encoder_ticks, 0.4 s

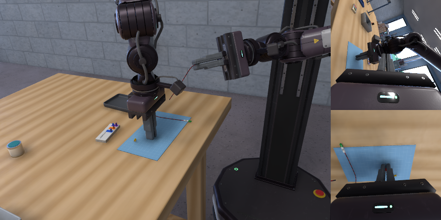R joints 74 38 -114 72 -54 -2 30, 503 -270 14, 0 0 -100, 99 11 0, 4. L joints 22 14 -94 90 51 -9 -90, 412 -175 183, 79 -62 -3, -23 -33 91, 2. Torso joints 843. Camera 964 69 390, -74 -47 -48, -50 86 -7
2893,2480,748,2867,1434,2026,2389,4,2296,2203,974,3076,2632,1942,1028,2,843

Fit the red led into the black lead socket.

2902,2489,752,2881,1423,2024,2392,1,2307,2208,967,3066,2626,1967,1026,3,843
